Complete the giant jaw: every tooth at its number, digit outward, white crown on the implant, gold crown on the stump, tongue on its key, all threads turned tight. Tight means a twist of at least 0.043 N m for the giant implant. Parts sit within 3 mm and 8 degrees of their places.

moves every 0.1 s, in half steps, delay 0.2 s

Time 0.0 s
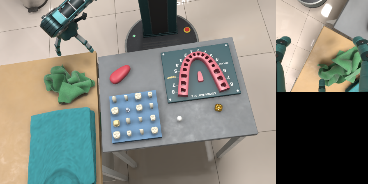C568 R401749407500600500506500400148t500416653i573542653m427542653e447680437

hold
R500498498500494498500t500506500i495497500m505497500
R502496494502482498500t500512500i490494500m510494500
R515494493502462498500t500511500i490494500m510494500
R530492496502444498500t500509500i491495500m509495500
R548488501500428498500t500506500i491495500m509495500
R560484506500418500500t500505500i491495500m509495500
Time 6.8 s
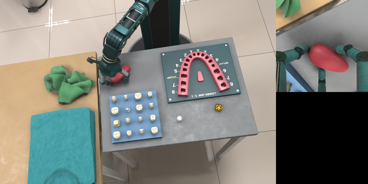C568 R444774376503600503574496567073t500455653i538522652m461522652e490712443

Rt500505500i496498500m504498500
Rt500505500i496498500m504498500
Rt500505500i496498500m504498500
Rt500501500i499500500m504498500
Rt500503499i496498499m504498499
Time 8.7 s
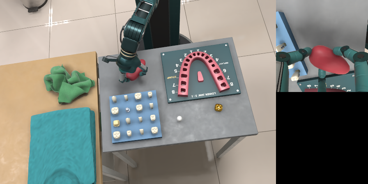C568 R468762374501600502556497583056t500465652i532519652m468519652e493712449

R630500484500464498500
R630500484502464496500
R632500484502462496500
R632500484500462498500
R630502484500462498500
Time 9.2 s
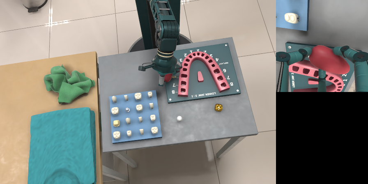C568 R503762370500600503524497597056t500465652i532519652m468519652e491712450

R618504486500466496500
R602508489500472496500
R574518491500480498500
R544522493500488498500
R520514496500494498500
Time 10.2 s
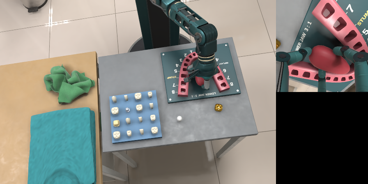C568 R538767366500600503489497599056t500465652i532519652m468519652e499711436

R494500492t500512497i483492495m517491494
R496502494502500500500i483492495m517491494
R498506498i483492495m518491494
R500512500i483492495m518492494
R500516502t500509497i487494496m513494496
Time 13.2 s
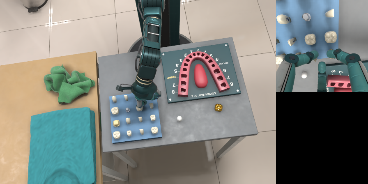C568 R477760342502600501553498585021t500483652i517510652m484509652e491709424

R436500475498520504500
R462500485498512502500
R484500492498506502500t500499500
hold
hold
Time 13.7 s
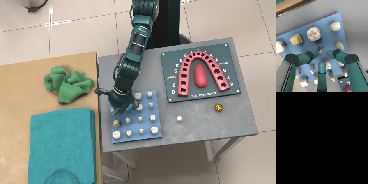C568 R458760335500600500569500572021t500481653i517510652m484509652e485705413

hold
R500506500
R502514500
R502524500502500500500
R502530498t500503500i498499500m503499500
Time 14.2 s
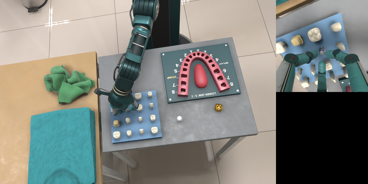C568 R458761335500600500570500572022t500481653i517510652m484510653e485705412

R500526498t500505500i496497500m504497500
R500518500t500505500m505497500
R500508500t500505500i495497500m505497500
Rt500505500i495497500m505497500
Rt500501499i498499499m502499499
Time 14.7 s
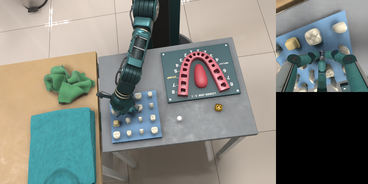C568 R458767335500600501570500572013t500485653i513508653m487507653e485705412

Rt500505497i493496496m507496496
Rt500509495i488493492m512493492
Rt500511494i486492491m514492491
Rt500510495
hold
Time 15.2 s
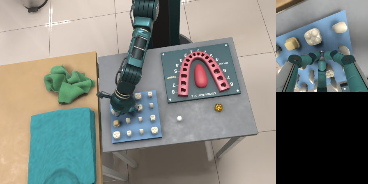C568 R458767335500600501570500572009t500487652i512507652m489506652e485705412

hold
R500496500
R500482500e500482502
R500466500e500464500
R500456500e500456500
R500456500e500458500
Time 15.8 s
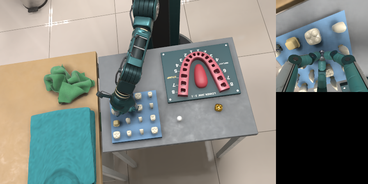C568 R458765335500600501570500572008t500488652i511507652m490506652e485703412

R500464500e500460500
R500480500e500474500
hold
hold
hold
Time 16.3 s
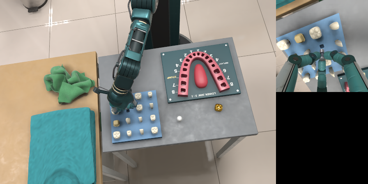C568 R458756335500600500570500572008t500488652i511507652m490506652e485693412

hold
R514486506500494500500
R532476516500488500500
R558482529500478500500
R583494543500470500500
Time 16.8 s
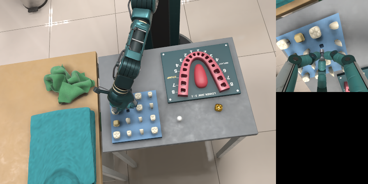C568 R460755335500600501568500573008t500488652i511507652m490506652e485693413

R603498553500464500500
R615500556500458498500
R619500558500456498500
R621500558500456498500
R619502558500458498500
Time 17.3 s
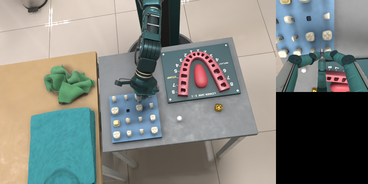C568 R483752347499600500544500590008t500488652i511507652m490506652e492699429

R619502558502458498500
R621500558502456498500
R621500558500456498500
R619502558500456498500
R619502558502458498500
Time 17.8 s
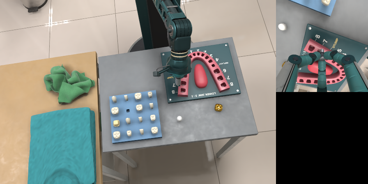C568 R516752364499600500504500600008t500488652i511507652m490506652e493700443

R611504553502462498500
R595508545502466498500
R568518533502476498500
R542524519502484498500
R520516508
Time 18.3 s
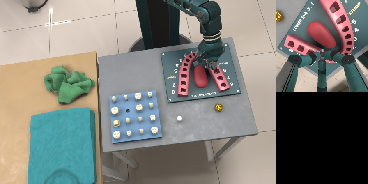C568 R546753379499600500467500594008t500488652i511507652m490506652e495700443

hold
R500500500500500498500
hold
hold
R502504500502502498500
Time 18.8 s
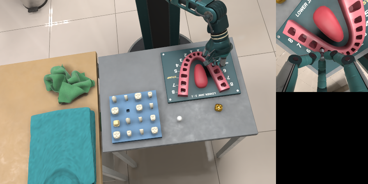C568 R551756382500600500460500592008t500488652i511507652m490506652e496700443

R502508498504502498500
R502514498
R500520500
R500524500
R498524500
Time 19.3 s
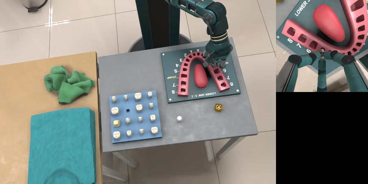C568 R552758382501600502461499592008t500488652i511507652m490506652e496700442

R500518500
R500512500
hold
hold
R500502498500528500500t500510495i486491492m514492492
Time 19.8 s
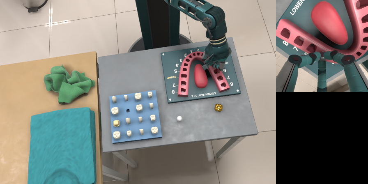C568 R552763382501600502461499592008t500488652i512507652m490506652e496700442

R500500500500558500500t500511495i485490491m515491491
R500500500500582502500t500511494
R500500500500598502500i485490491
R500498500500606502500
R500498498504608500500
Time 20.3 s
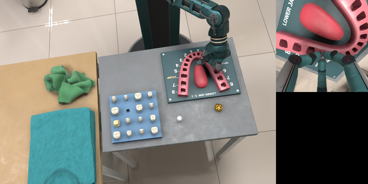C568 R552763382502600502498498600008t500488652i511507652m490506652e499700440

R500498498512606492500
R498496498518606482500
R496496498518606474500
R496496500514606470500
R498496502506606472500
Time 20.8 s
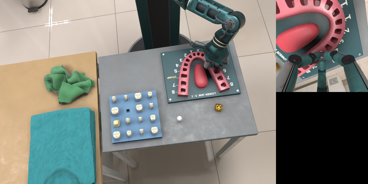C568 R551763382510599505583489555008t500488652i511507652m489506652e510697431

R500496504500606476500i484490490m516491490
R502496504498606486500
R506496504498606494500
R508496504498606498500
R508496502500606498500
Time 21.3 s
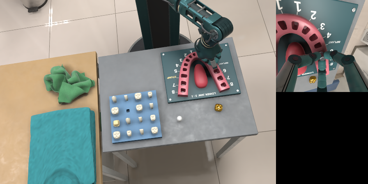C568 R551763382530594486586467460009t500488651i512507653m489506652e505698432

R508496500502608498500
R510496498506608500500
R508496494516606498500
R506498492524606494500
R504498492528606488500
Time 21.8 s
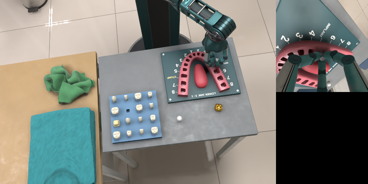C568 R551763382503595469511469406009t500488651i512507653m489506652e506698431

R502498492526606482500
R500500492520606480500
R500500494514606482500
R500500496506606488500
R500500498500606494500
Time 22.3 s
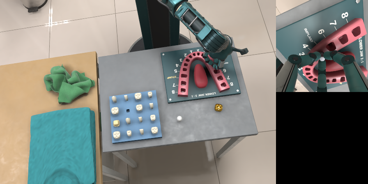C568 R551763382495600497422494437008t500488652i511506652m490506652e504698428

R500500498498608498500
R500500498498604500500
R500500498498588498500
R502500498498568498500t500508497i488492493m512493493
R502500498498538500500t500503499i496497498m504498498
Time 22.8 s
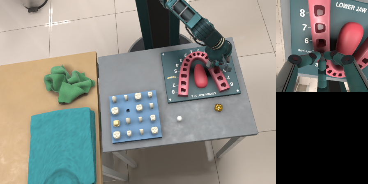C568 R552764382500600501405499533008t500488652i511506652m489506652e496700440

R500500498500506500500t500499500i501500500m499500500
R500500498500472500500t500499500
R500502500500446500500t500498500i501501500m499501500
R500502500500420500500t500497499i502501499m499501499
R498502500500402500500i503502499m498501499
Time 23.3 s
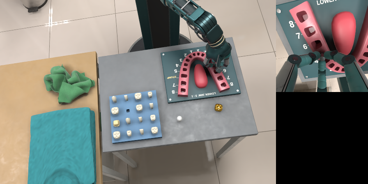C568 R552763382500600500415500553012t500486652i513507653m487507653e495700442

R500500500502394500500t500498500
R502500502502390502500
R502500502498386510500t500499501i501500501m499501500
R502498504490388516500t500499501
R502498506482388520500t500499500
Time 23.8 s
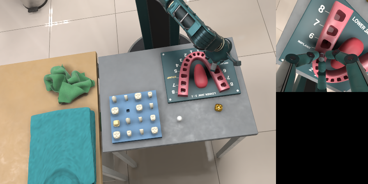C568 R552764381499600499405499468018t500483652i516509652m485509652e501699432

R500498508474390520500t500499500
R500498508472392512500
R496500506474392506500
R496500502482390502500
R494500500492390500500
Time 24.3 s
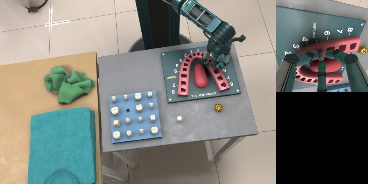C568 R552763382496597474482474405020t500482652i516509653m484509652e507697429

R496500498498390500500
R498500496500390500500
R500500496502392502500
R500500496502392504500
R502500498502390514500
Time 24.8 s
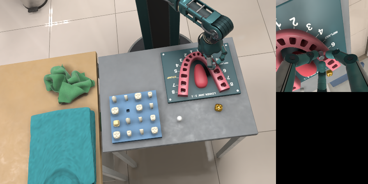C568 R551763382526594477571466439020t500482652i516509653m484509652e504699433

R504500498500390524500
R506500498494390530500
R506502500488390532500
R504502504482390526500
R502500506482392518500
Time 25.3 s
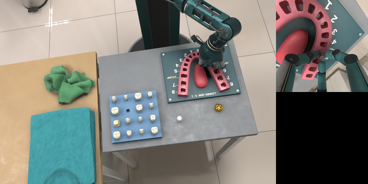C568 R552763381519598505593481532020t500482652i516509653m484509652e510697429

R500500504486392508500
R498500502494392502500
R498500500498392500500
R500500500500396498500t500501500i498499500m501499500
R500500500500410498500t500505500i496497500m504498500
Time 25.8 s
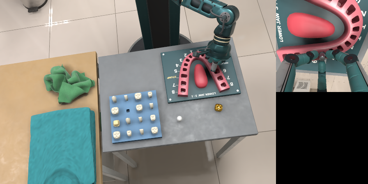C568 R552764382500600500520500598020t500482652i516509653m484509652e503699438

R500500500500426498500
R500498500500456498500t500505500i495497500m504498500
Rt500505500i499500499m504498500
Rt500505500i500500499m502499500
Rt500503498i493496496m505497497
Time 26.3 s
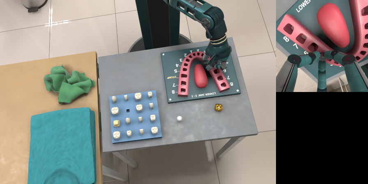C568 R552763382500600500448500585012t500486652i513508653m487507652e496700443

Rt500507496i487492494m510494494
Rt500508495i485492493m512493493
R500500500500502498500
R500500500500522498500
R500500500500548500500i488493493
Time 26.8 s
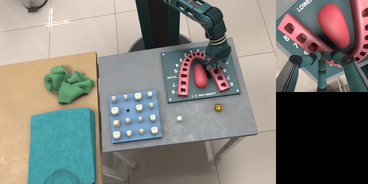C568 R552763381500600500447500585009t500489652i512507653m488507652e495700443

R500500502500574502500
R500500502500594502500t500509495i486492492m514493492
R500500502500604500500t500511494i484491491m515492491
R502500502502608500500t500512493i483491490m516491489
R502500500508610496500m516491490
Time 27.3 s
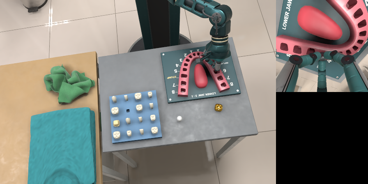C568 R551764381500600500507500600009t500488652i512507652m489507652e499700440

R500500500514612490500
R498498500518610482500t500511494
R498498500518610472500
R498498502512610468500
R500498504506610470500
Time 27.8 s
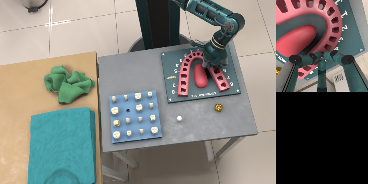C568 R551764381514599505589485544008t500489651i512507652m489506652e510697431

R502498504502610478500
R506496504500610486500
R508496502500610494500
R510498502500610496500
R510498500500610498500
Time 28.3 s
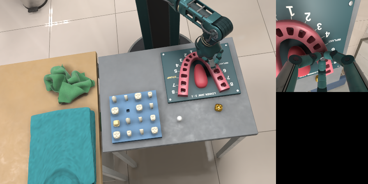C568 R551764382527594481579467448008t500489651i512507653m489507652e505698432

R510496498502608498500
R510496494510610498500
R508498492520612496500
R506498490528610490500t500510495i482491489m517491489
R502498490530610484500
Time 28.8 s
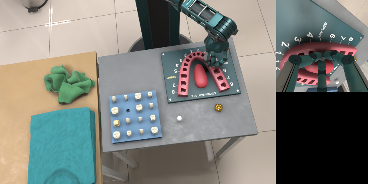C568 R551764383497596472495471404008t500489651i512507653m489507652e507698431

R500498490526610480500
R498500492518610478500
R498500494508612482500i483491491m516492490
R498500496502612490500i483492490m516492490
R500500498498610496500
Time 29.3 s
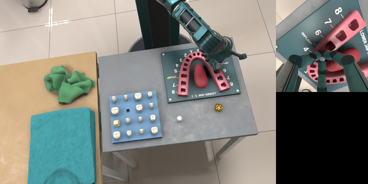C568 R552764382497600500411497454008t500488652i511506652m489506652e504698428

R500500498498606498500
R500500498498594498500
R500500498498580498500i484492491m516492490
R500500500498552498500t500505497i492496496m508496496
Rt500499500i500500501m501500500
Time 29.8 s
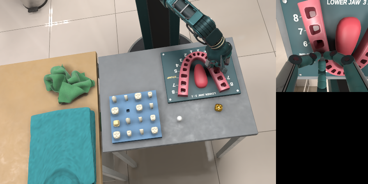C568 R552764382500600501412499547008t500488652i511506652m489506652e496700441

R500500500498486500500i501500500m499500500
R500500500500456500500t500498500i501501500m499501500
R500502498500430500500t500498500i501501499m498501500
R500502498500410500500t500497499i503501499m497502499
R500500500500396500500t500497500
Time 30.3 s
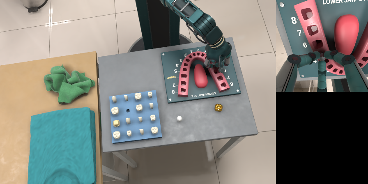C568 R552764382500600500409500541013t500486652i513508653m487508652e495700442

R500498498500392500500m499501500
R502498498498390506500
R502498500494390514500t500499501m499500501
R502498504486390520500i501501500
R502498506476390520500t500499500
